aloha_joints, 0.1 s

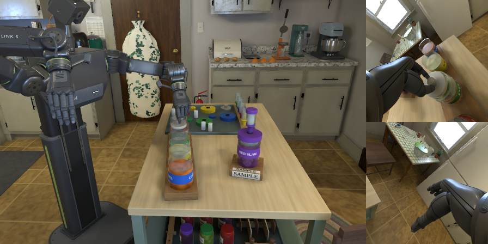R joints 156 55 -140 118 86 -81 89, 478 -308 1185, 0 0 -100, 79 -62 0, 81, tips 13 -10 103, 18 89 104, 3 90 105, -11 90 102, -24 88 86. L joints 70 46 -65 105 72 -67 10, 542 116 1026, 0 0 -100, -70 71 0, 8, tips 13 -25 104, 13 -53 105, 5 -38 53, -9 -36 47, -18 -35 43. Torso joints 747. Base. Camera 1117 -711 1447, -51 76 -39, 84 55 -2
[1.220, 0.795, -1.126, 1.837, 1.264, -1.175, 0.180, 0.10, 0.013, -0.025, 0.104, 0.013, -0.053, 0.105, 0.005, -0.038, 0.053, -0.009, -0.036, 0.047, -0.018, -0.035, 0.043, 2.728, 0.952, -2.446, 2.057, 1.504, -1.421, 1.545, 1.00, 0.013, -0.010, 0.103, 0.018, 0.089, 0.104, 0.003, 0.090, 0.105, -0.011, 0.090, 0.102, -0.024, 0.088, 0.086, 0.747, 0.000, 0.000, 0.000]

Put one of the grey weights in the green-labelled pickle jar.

[1.201, 0.787, -1.135, 1.821, 1.246, -1.153, 0.172, 0.00, 0.015, -0.042, 0.098, 0.016, -0.035, 0.099, 0.005, -0.038, 0.053, -0.009, -0.036, 0.047, -0.018, -0.035, 0.043, 2.728, 0.952, -2.446, 2.057, 1.504, -1.421, 1.545, 1.00, 0.013, -0.010, 0.103, 0.018, 0.089, 0.104, 0.003, 0.090, 0.105, -0.011, 0.090, 0.102, -0.024, 0.088, 0.086, 0.747, 0.000, 0.000, 0.000]
